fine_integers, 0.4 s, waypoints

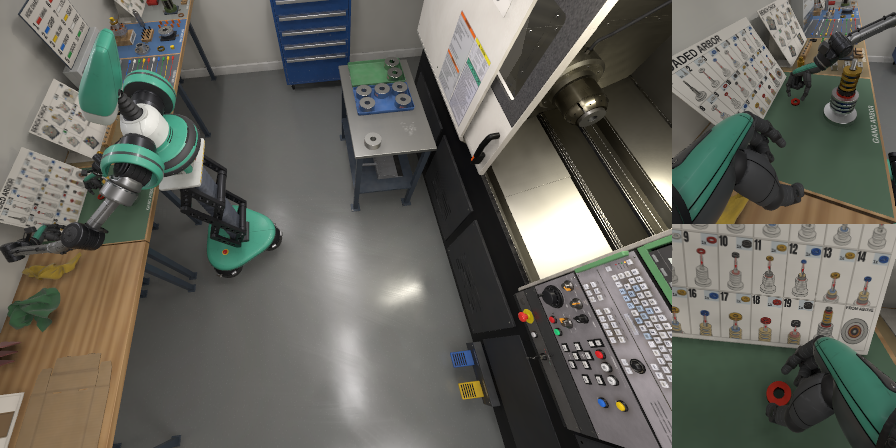R 570 -57 37, 13 49 -86, 97 -26 -1, 27, tips 15 18 124, 15 76 125, 7 44 74, -10 40 66, -21 39 60. L 497 273 202, -41 -28 -87, -57 82 1, 35, tips 15 -13 125, 15 -81 125, 7 -44 74, -10 -41 66, -21 -39 60. Base. Camera -684 943 1361, -4 -43 -90, -99 13 -2
56976,-5662,3740,-21829,-16766,-5906,2699,1497,1776,12449,1470,7576,12529,657,4374,7436,-1031,3985,6625,-2139,3918,5964,49693,27255,20164,7907,-25133,1983,3454,1546,-1272,12452,1516,-8063,12542,666,-4388,7388,-985,-4056,6592,-2103,-3881,5994,0,0,0

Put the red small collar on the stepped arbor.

57331,-5765,1726,-21849,-16765,-5928,2700,1512,1762,12450,1461,7580,12526,655,4368,7438,-1038,3986,6640,-2087,3913,6008,49691,27263,20165,7907,-25132,1985,3434,1548,-1289,12453,1503,-8093,12542,668,-4388,7398,-988,-4063,6593,-2076,-3873,5995,3,-2,0
